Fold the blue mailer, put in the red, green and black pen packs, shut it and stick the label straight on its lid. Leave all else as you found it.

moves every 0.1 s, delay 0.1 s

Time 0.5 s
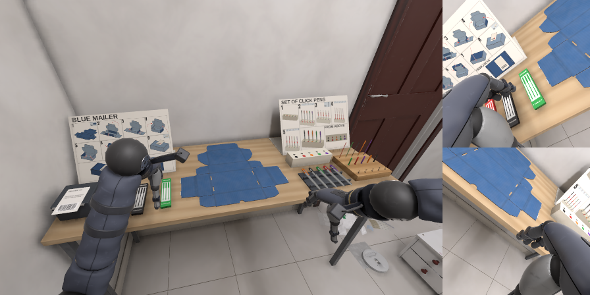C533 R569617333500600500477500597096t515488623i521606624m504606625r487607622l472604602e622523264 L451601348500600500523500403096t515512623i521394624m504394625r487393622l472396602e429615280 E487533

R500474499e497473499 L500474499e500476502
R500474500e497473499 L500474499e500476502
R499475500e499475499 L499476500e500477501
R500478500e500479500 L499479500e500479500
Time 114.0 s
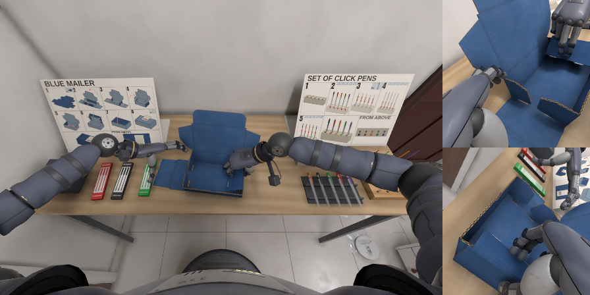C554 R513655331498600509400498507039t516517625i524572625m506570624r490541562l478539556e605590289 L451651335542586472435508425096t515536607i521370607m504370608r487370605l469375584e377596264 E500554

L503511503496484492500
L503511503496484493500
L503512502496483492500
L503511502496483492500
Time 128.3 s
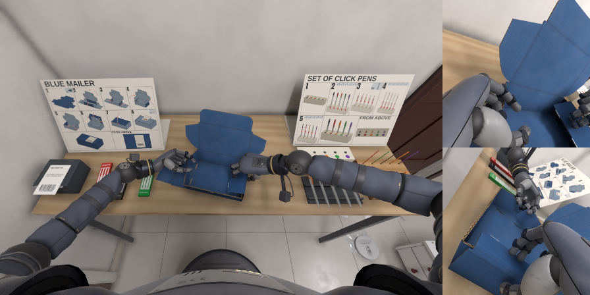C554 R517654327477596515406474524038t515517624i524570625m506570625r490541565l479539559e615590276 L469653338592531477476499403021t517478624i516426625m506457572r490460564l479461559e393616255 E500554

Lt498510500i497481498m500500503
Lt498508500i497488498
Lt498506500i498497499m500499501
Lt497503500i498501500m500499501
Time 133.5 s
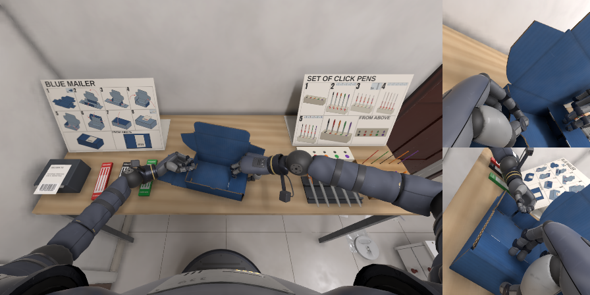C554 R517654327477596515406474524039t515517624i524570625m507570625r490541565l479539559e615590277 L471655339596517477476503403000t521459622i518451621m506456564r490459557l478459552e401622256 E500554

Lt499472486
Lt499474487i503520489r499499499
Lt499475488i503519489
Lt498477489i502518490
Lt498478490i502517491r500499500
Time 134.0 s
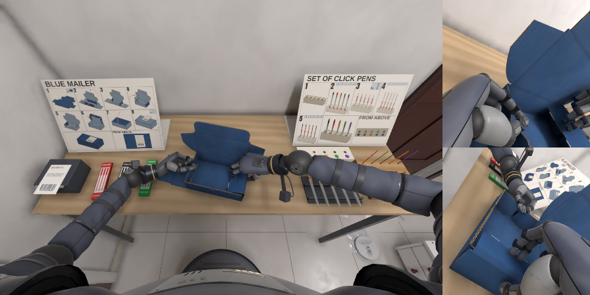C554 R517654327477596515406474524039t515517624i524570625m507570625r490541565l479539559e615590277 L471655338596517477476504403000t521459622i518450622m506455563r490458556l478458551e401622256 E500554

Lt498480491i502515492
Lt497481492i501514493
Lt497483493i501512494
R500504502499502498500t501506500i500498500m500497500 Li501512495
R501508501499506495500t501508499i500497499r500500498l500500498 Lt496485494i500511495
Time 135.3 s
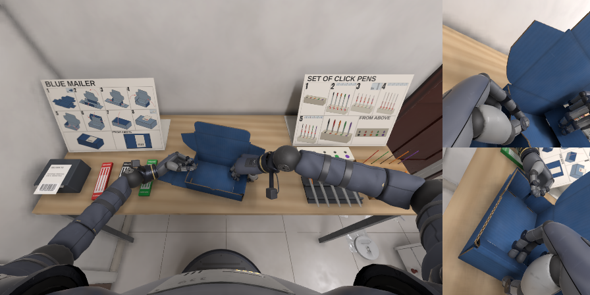C554 R518657327502600509405499531025t515526624i523566625m507566624r490541563l479539557e610593282 L471655339596517477476503403000t520459624i518450624m506455563r490457556l478458551e402622256 E500554

Lt496496499i499500500
Lt496498499i499498501m500501502r500501502l501501502
R501508501 Lt496499499i499497501m500501504r500501503l501502503
R501516500 L500510500m500501505r500502504l501502504
R501519499 Lt495500500m500500504r500501504
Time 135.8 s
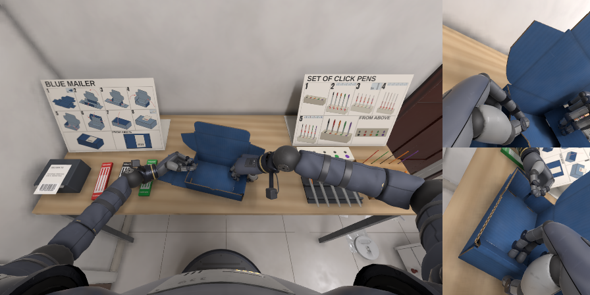C554 R518658327502600509405499531024t515526624i523565625m507566624r490541563l479539557e610593282 L471655339596517477476503403000t520460624i518450624m506456565r490458558l478459553e402622256 E500554

R501516500t500503500i500497500m500497500 Li498496501m500500504r500501503l500501503
R502516500 Lr500500503
R503519499498500499500t500505499i500497500m500497500 Lt495500500m500500503l500500502
R503519499497500498500t500508498i500496499m499496499r500499503l500501500 Li499496501r500500502
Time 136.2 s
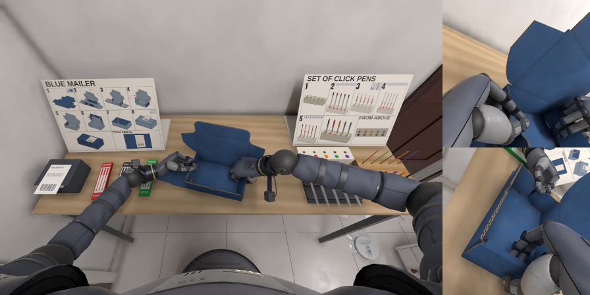C554 R518661327502599510405499531022t515526624i523563625m507563624r490542559l479539556e609595282 L471655339596517477476503403000t520460624i517449624m506456570r490459562l478461556e402622256 E500554

R504518499496500496500t501509498i500496499m499495499r500499504l500501499
R504518499496500495500t501511498i500496499r500499504 Lm500500501l501500501
R504517499496501495500t501511497i499496499m500496499r500499504l501501498
R504517499496501495500t501513497r500499504
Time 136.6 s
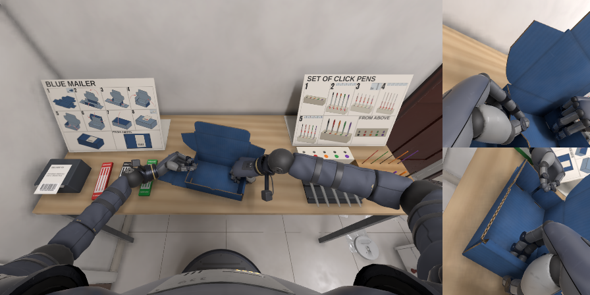C554 R518663327508599509405505530018t515527624i523560624m506559623r490543556l478540556e607596284 L471655339596517477476503403000t520460624i518449624m506456572r490459564l478460558e402622256 E500554

R503516499496501496500t501514496i499497499m500496499r500499503l500501498 Lr500500501
R503513499495501493500t501514496i500497499l500500499
R502509499493501489500t501515496i500497499m500497499r500499504 Lm500500501
R501505499493500487500t502516496i500496499m500497499
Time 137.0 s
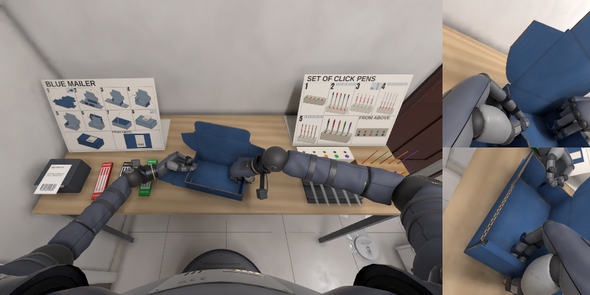C554 R518663327518598506406515531012t515529623i523557623m506556623r490543555l478541554e604596287 L471655339596517477476503403000t520460624i518449624m506456572r490459565l479461558e401622256 E500554

R500501500494500487500t502515496i499496499m500495498r500499505
R499499501495500491500t502515496i499495499m500494498
R499500501497501496500t502515495i499493498m500492497r500500503
R501501500t502516495i499492498m499491497
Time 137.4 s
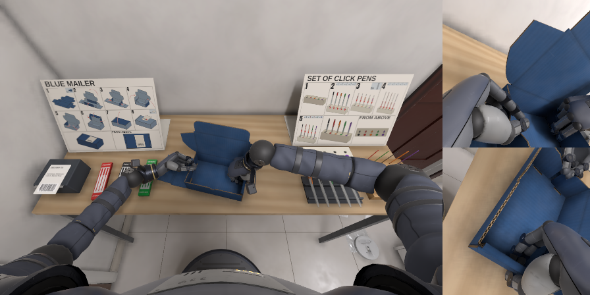C554 R519663326535594499410534529007t515534623i522555623m506556623r490542558l478541554e597596293 L471655338596517477476503403000t520461625i518450624m506456573r490459565l479461558e401622255 E500554

R501501500499500499500t503519493i499491497m499490496
R502502501t503520493m499489496r500500499
Ri498490496m499489495
Rt503522492m499488495l500500499
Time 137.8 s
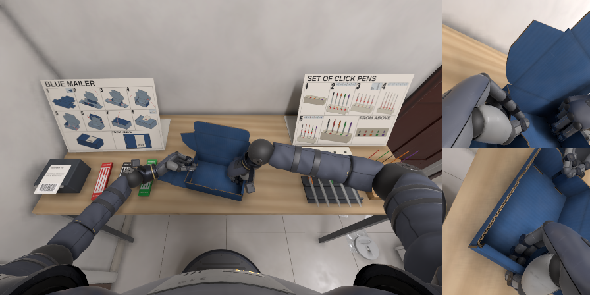C554 R519663326536593498411535529006t515534623i523554624m506556623r490542559l478541554e596596293 L471655339596517477476503403000t520461625i518450624m506456573r490459565l479461558e401622255 E500554

hold
Rt504524491i498489496m500487494r500501499
Rt504524490i499488495m500487493l501501499
R502502501t504525489
R503501500501500503500t503523490m498488494r500500499
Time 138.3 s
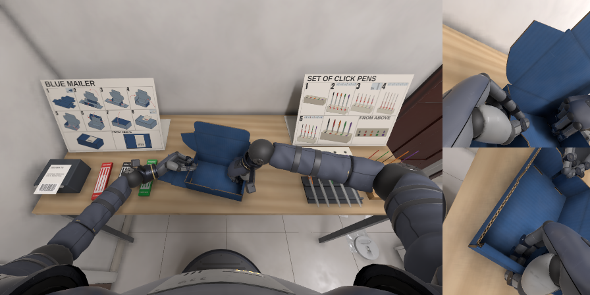C554 R519663326535594498411534529006t515534623i522554624m507556624r490543558l478541552e597596293 L471655339596517477476503403000t520461625i518450624m506456573r490459565l479461558e401622256 E500554

R505499499503500511500t502520492i497491496m497490495l500500499
R506498498504500516500t502516494i497493497m498490495r500500498
R506496500505501517500t502515495m500492496r500500499
R505500501505501515500t502514496i499494498m500494497
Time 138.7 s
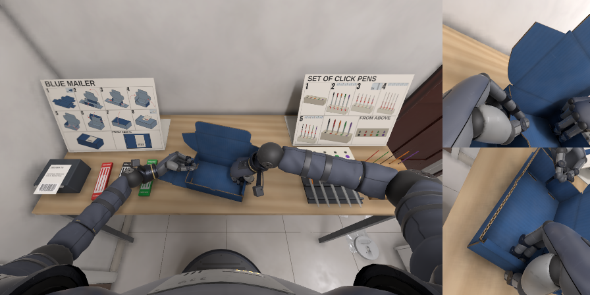C554 R520662325523597502407521530005t516534623i523554624m505554623r490544556l478541551e603595287 L471655339596517477476503403000t520460625i518449624m506456573r490459565l479461558e402622255 E500554

R504506501504501511500t501514495i500496498
R503511501i500497499m499496498
R504515501t500515495i500499500m500499500l500501500
R504518500498501500500i500499500m500499500
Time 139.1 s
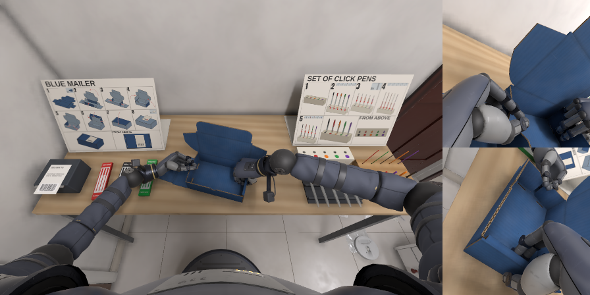C554 R520662326508599508405506531006t517531624i522551623m506551622r490544555l478541551e608596282 L471655339596517477476503403000t520459624i518448625m506456573r490459565l479461558e402622256 E500554

R504521500497501499500
R505522500t500516495
hold
hold
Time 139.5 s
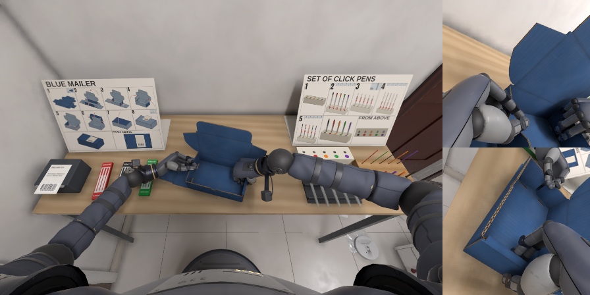C554 R519663327511599508405508530007t517529624i523551623m506551622r490543553l478542551e607596283 L471656339596517477476503403000t520459624i517447625m506456573r490459565l479461558e402622257 E500554

R506516498t500515496r500500502
R506513498498502503500t500507499r500500501
R506510498498502504500t500499500i500501500m500501500
R506507497499502504500t500498500i500502500m500502500
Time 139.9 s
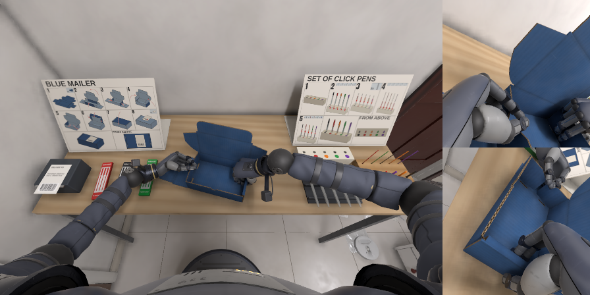C554 R520663326511599508405508531007t516529624i523551623m506551623r490543553l478542551e607596283 L471655339596517477476503403000t520459624i518448625m506456573r490459565l479461558e402622256 E500554

R506504497t500498500i500503500m500502500
R506501497500502503500t500501500i500500499m500500499
R505497498500502504500t500498500i500502500m500502500
R503493500500501504500t500499500i500502500m500502500r500500499
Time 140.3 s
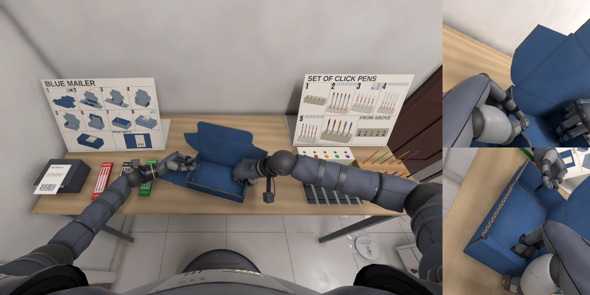C554 R520662325508599508405505532013t516526625i523555623m506555623r490543554l478542551e609596281 L471655339596517477476503403000t520460624i518448624m506456573r490459565l479461558e402622255 E500554

R501491501500500504500t500500499m500502499r500500499e506492499
R501491502501500503500t500501500
R500495501m500499499
R500498501
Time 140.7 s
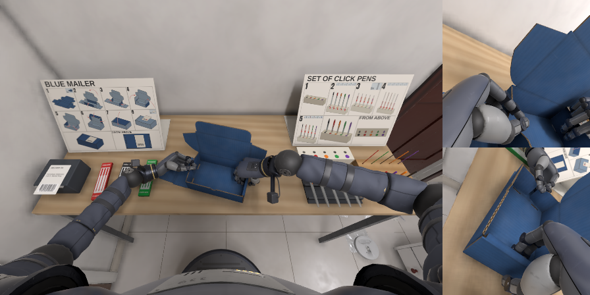C554 R520659324504600508406501533017t516526624i523558624m506558623r490543553l478542551e611594279 L471656339596517477476503403000t520459624i518448624m506456573r490459565l479461558e401622255 E500554

Rm500498499
Ri500498499m500498499
R500501502t499506500i501505502m500504502r500497511l501497509
R500504502498500497500t499507500r500497513 L501509498
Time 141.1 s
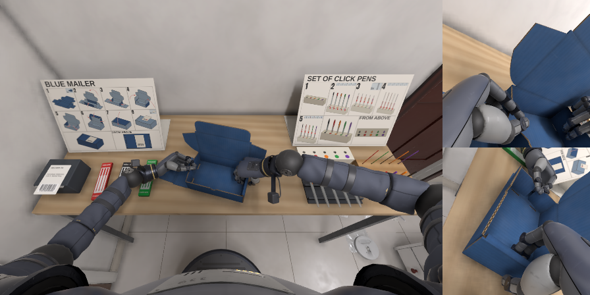C554 R520659324503600509406500533016t516527625i523557624m506558623r490543553l478542551e612594279 L471656339596517477476503403000t520459624i518448624m506456573r490459565l479461558e401622255 E500554

R500506502497500493500t499504500 L501508498
R499506503497500491500t500507498i499497499m500497499r500500504l501500501
R499506503497500491500t501516494i498492497m500492497r500501498l501500498 L500507498
R499506502497500492500t503527489i498486495m499486494r500500497
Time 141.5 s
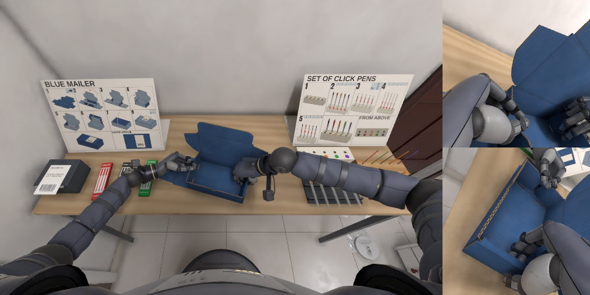C554 R520660324513599505406510533015t516531625i524561625m506561624r490540565l479539559e608594282 L471656339596517477476503403000t519459624i517448625m506456573r490459565l479461558e401622255 E500554

R500505502498500494500t503533484i498486494m499486493r500500497l501500497
R499505502498500496500i499490496m499490495r500500497
R499505502498500496500t503533484m500491496l500500498
R499505502499500496500r500500497l500500498
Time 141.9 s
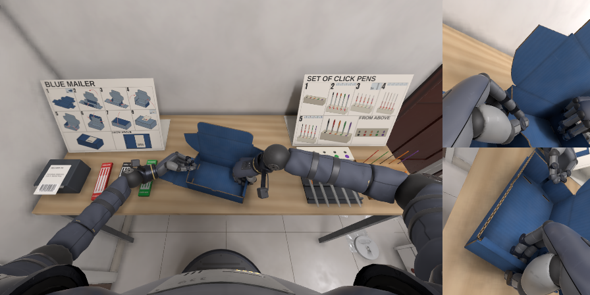C554 R521661325521598502407520532004t516535623i523554623m505554622r490541561l479539556e605595286 L471656339596517477476502403000t519459624i517447625m506456573r490459565l479461558e401621255 E500554

R499506502499500496500i498492497l500500498
Rr500501497l500501498
hold
Rr499501498l500501498
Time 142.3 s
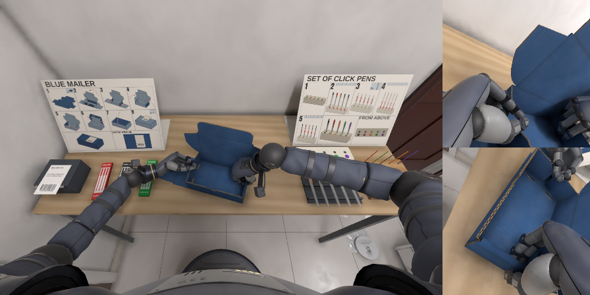C554 R521661325526597501408524532004t516535623i522554623m506554622r490541558l479540553e603595288 L471656339596517477476502403000t519458624i517447625m506456573r490459565l479461558e401622256 E500554

hold
R500506501t502529487i499494498m499492497r499501498l500501498
R501507500500501504500t500524490i500496499m499494498
R503508499502501508500t500520493i500498500m500496499r500501499l500501499
R504508497503501509500t500517494i500500501m500498500
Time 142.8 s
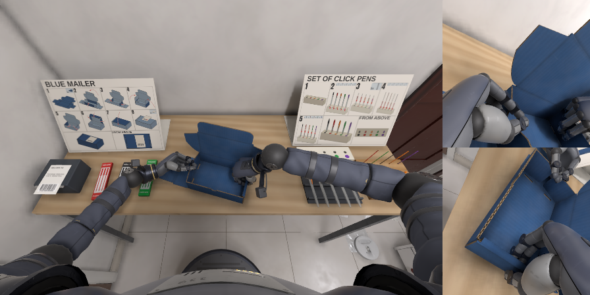C554 R521661325522598502408520533004t515535623i523554623m505554622r490543556l478541551e604595287 L471656339596517477476502403000t519458624i517447625m506456573r490459565l479461558e401622256 E500554

R505510497502502509500t500515495m500498500
R503512497501501506500t500513496i500499500
R503514498t502511497i500497498m500497499
R503517498499500501500t502510497
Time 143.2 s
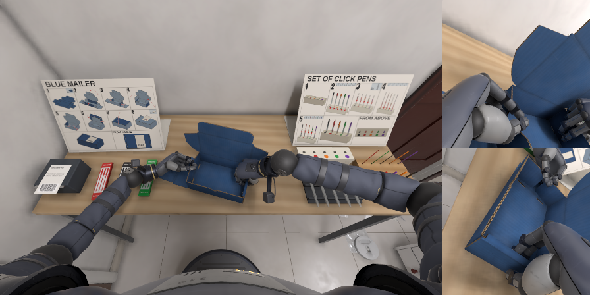C554 R521662324511599507406508534005t514536623i523556624m506556623r490544555l478542551e609595281 L471656339596517477476502403000t519458624i517447625m506456573r490459565l479461558e401622256 E500554

R503519498m500498499
R504522497498501501500t502511497i499499500
R505523497498501501500
R505523496
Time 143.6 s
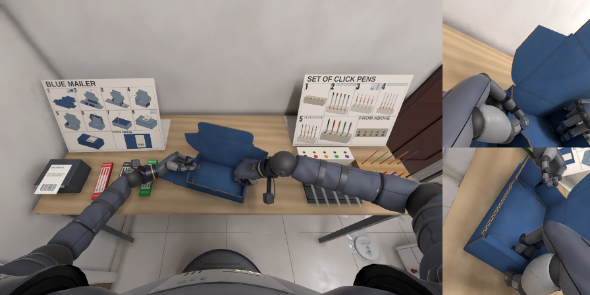C554 R521663325510599508406507534007t515533624i523554623m506555623r490543553l478542550e609596281 L471656339596517477476502403000t519458624i517446625m506456573r490459565l479461558e402622256 E500554

Rt501512496
R506522496
hold
Rt502516495i500499500m500499500r500500504
Rt503527489i499493497m500494497l501500501
R506522496496501500500t504534484i499490495m500490495
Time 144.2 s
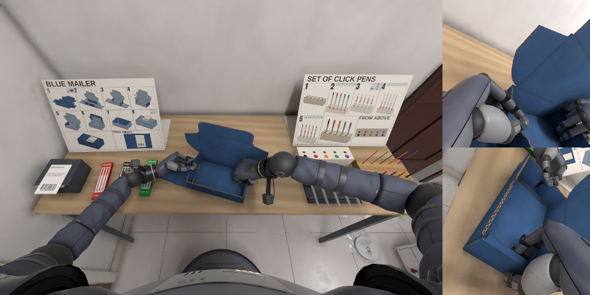C554 R521663325511599509406507534007t515532624i522554623m506554623r490543552l478542550e609596281 L471656339596517477476502403000t519458624i517446625m506456573r490459565l479461558e402622256 E500554

Rt504534484
R506522496495501500500t504535484i499491496m499491495
Ri498491496
R505522496495501500500
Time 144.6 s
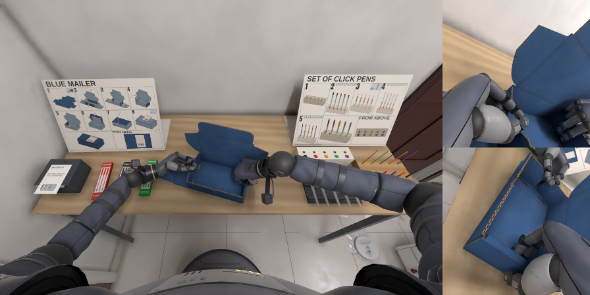C554 R521663325513599509406509534004t515533623i523552622m506552622r490543552l478542551e608596282 L471656339596517477476502403000t519458624i517446625m506456573r490459565l479461558e402622256 E500554

Rr500501504
hold
hold
R505523496496501502500t503528489i499494498m500494498
R505523496497501504500t502520493i500498499m500498499
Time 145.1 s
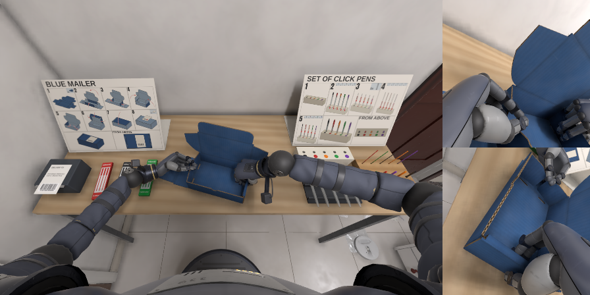C554 R521663325514599508406510534004t515533624i522552623m506552622r490543552l478542551e608596282 L471656339596517477476502403000t519458624i517446625m506456573r490459565l479461558e401622256 E500554

R505524495497501505500t502516495i500500501m500500501
R505524495497501504500t501513497i500502501m500501501
R506525494497502504500t501512497i500503501m500502501
R506526494497501505500t501510498m500502501
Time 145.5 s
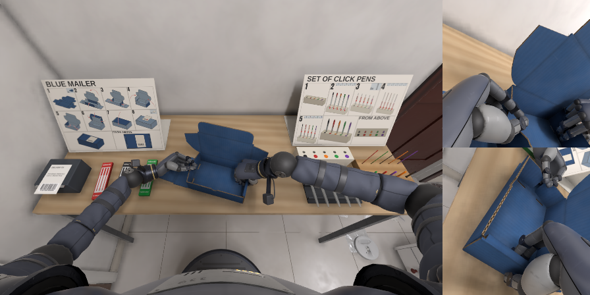C554 R521663325510599510406506534006t515531624i522553624m506553623r490543552l478542551e609596281 L471656339596517477476502403000t519458624i517446625m506456573r490459565l479461558e402622256 E500554

R506526494497501505500t501510498i501503501m500503501
R506527493497501505500t501509498r500500505
hold
Rt501510498i500501500m500501500r500500506l501499501
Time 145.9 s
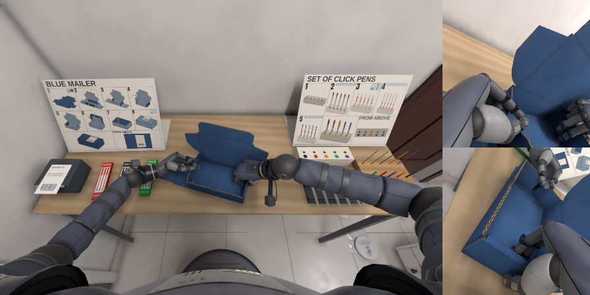C554 R520663325505599512406501534012t515528625i523556624m506556624r490543552l478542551e610596279 L471656339596517477476502403000t519458624i517446625m506456573r490459565l479461558e402622256 E500554

Rt501510498r500500507l501499502
Ri500501500
Rt501509498r500500508l501500502
Rm500501501
Rr500500508l501500501
hold
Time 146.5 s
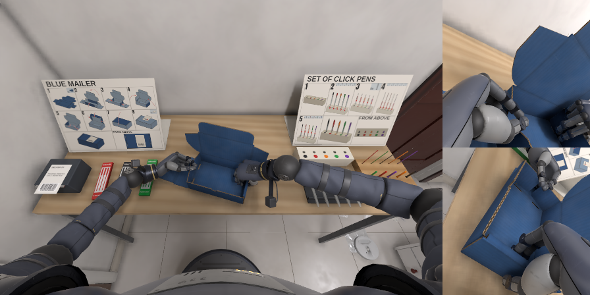C554 R520663325504599513406500534014t515528625i523557625m506557625r490542552l478541553e611596279 L471656339596517477476502403000t519458624i517446625m506456573r490459565l479461558e402622256 E500554

Rl500499501
hold
Rr500500509
hold
hold
Rr500500509
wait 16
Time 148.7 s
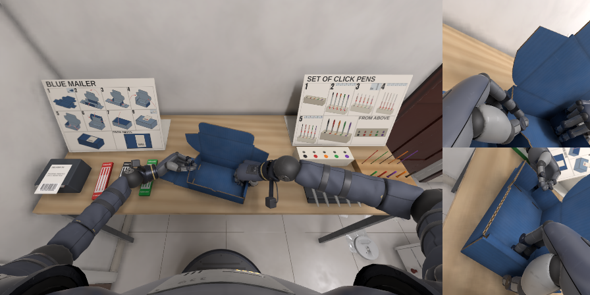C554 R520663325504599513406500534015t515528625i523557625m506558625r490542552l478540554e611597279 L471656339596517477476502403000t519458624i517446625m506456573r490459565l479461558e402622256 E500554

hold
hold
hold
hold
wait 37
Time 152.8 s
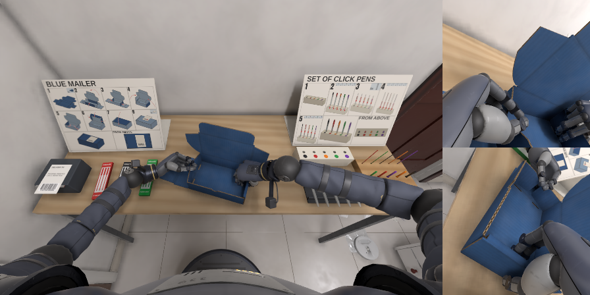C554 R520663325504599513406500534015t515527625i523557625m506558625r490542552l478540554e611597279 L471656339596517477476502403000t519459624i517446625m506456573r490459565l479461558e402622256 E500554

R506520496494501500500r500500507l501500501 L501507501
R505514496494501499500t500508498i500501500m500501500r500501509l501500502 L501507500
R504509496494501499500t500506499i500502500m500502500r500499510l501500503 L501507499
R504503497495501499500i500503501r500498510l500500503 L501506498
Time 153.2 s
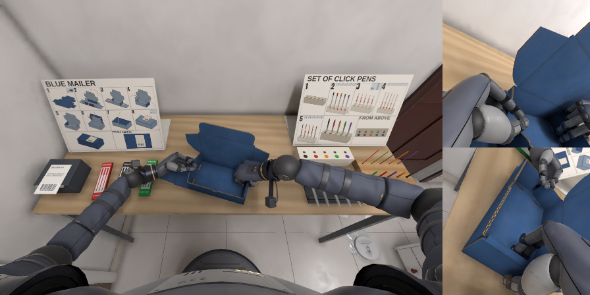C554 R521662324507599511406503534014t514529625i523558625m506558625r490542553l478540556e611596278 L471655338596517477476502403000t519459624i517446625m506456573r490459565l479461558e401622255 E500554

R503498497496501498500r500498509 L501506497
R501495499497501498500t501504500r500499508l500500502 L500506497
R500496500r500500507l501500501 L500506497
Rt500501500r500500505
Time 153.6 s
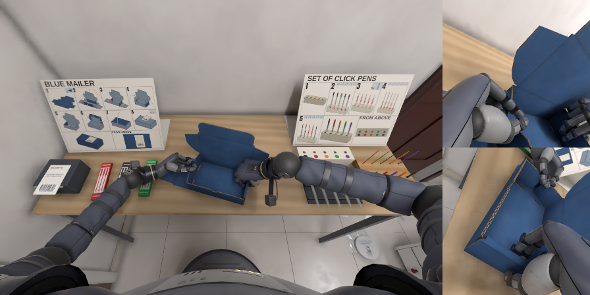C554 R522660322510599507407507535012t515533625i523560626m506559625r490540563l478540559e610595279 L471655337596517477476502403000t519458624i517446625m506456573r490459565l479461558e400621254 E500554

Rr500500505l501499501
R500501500499500500500
hold
R499502500r500501501
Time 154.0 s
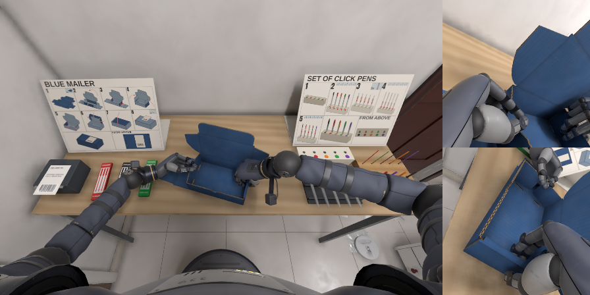C554 R522659322510599506407507535011t515534625i523560626m506559625r490540568l479539560e611595279 L471655337596517477476502403000t519457624i517445625m506456573r490459565l479461558e400621254 E500554

R499501500
R500499500r500501500 L500504497
R500497500 L500503497
R500497500r500500499
Rr500500498 L500503498500500500500
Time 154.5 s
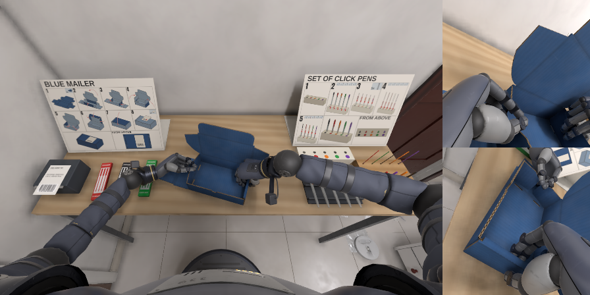C554 R522659322510599506407507535011t515534625i523560626m506559625r490541568l479539560e611594279 L471655336596517476476502403000t519457624i517445625m506456573r490459565l479461558e400621253 E500554

hold
L500503498
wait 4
R500501499
hold
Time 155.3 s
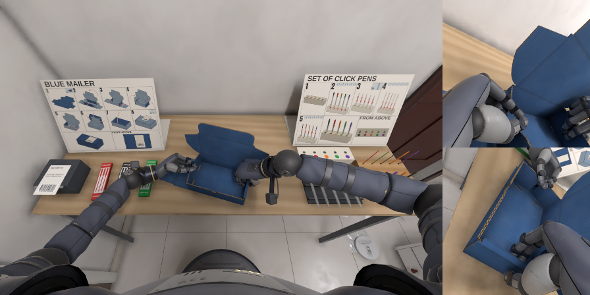C554 R522658322510599506407507535011t515534625i523560626m506559625r490541566l479539560e611594279 L471655336596517477476502403000t519457624i517445625m506456573r490459565l479461558e400621253 E500554

hold
R500500500
L500503498501500500500
L500502498504500499500
L500502498506500498500
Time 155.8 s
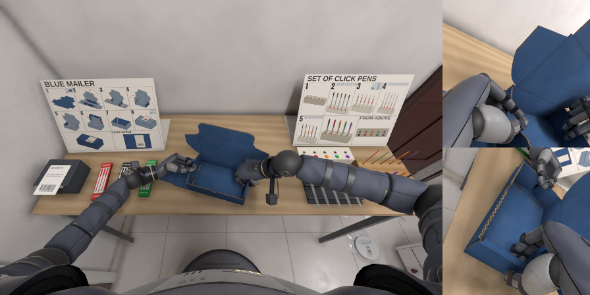C554 R522659322510599506407507535011t515534624i523560626m506559625r490541566l479539560e611594279 L471655336596517477476502403000t519457624i517445625m506456573r490459565l479461558e400621253 E500554

L500502499507500498500
L500501499505500499500
hold
L500501499501500499500t497503500
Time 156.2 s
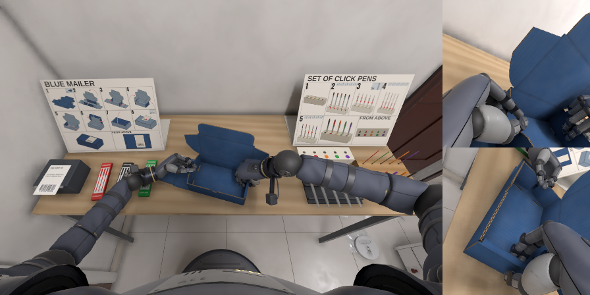C554 R522658322510599506407507535011t515534624i523560626m506559625r490541566l479539560e611594279 L471655336596517478476511404000t518458624i516445625m506456573r490459565l479461558e403623252 E500554

Lt497504500m500500501r500501501l500500501
Rt500501500 Lt496504500i499500500
Lt496505501
L500502499499500501500t495506501i500499500
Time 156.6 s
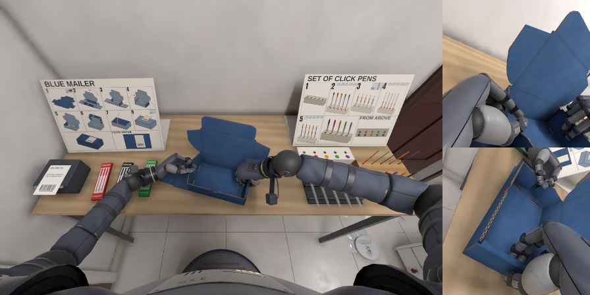C554 R522658322510599506407507535013t515533625i523560626m506560625r490541566l479539560e611594279 L471655336596516478476512404000t518459623i516445625m506456574r490460566l479461559e403623252 E500554

Rm500499501 L500502499497500501500t495506502
Rt501502499 L501503499495500501500t495506502
L501503498494500502500t494506502
Lt494506501i499498501e492496501
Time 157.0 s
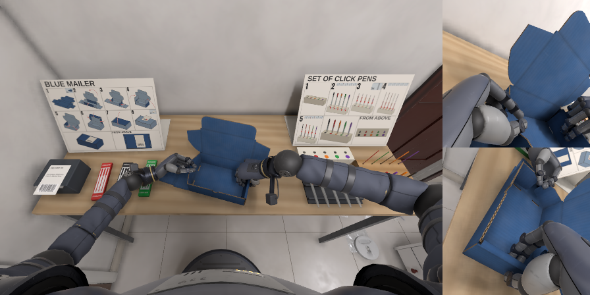C554 R522658322510599506407507535013t515533625i523560626m506561626r490541566l479539560e611594279 L471655336596516478476507403000t516460624i517446625m506456574r490460566l479461559e402623252 E500554

Rm500499499 L501504499498500501500t495507501
Li499498501
L500504498
Lt496507501m499500501
Rt501502499m500498499 L500504498497500500500
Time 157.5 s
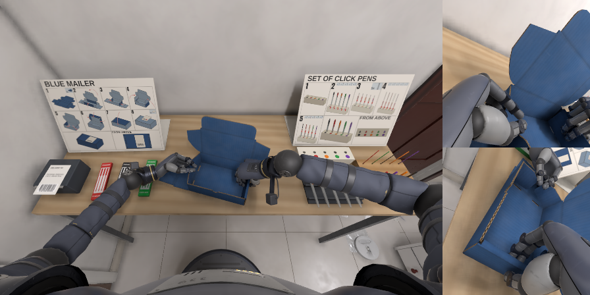C554 R522658322510599506407507535013t515533624i523560626m506561626r490541566l479539560e611594279 L471655337596517478476505403000t515461624i516445626m506456574r490460566l479461559e400621253 E500554

Rt501503500 L500505498494500501500
L500505498492500503500i499497500
Ri501499500 L501506497491501503500t496507501
L501506498492500502500
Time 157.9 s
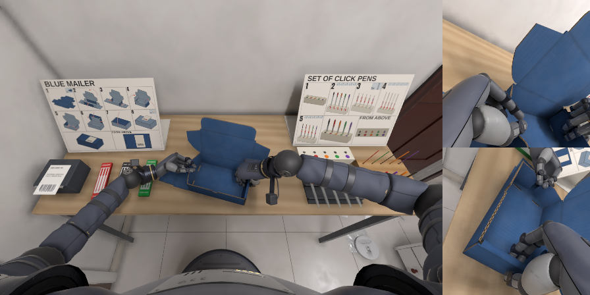C554 R522658322510599506407507535012t515533625i523560626m506561625r490541566l479539560e611594279 L471655337596518476477497403000t515461624i517447625m505456574r490460566l479461559e398620254 E500554

L501506498495500501500i498494502m501500501
Ri500499499 Lt496507501i498493502
Rt501503499m500497499 Li498493502
Li498493502
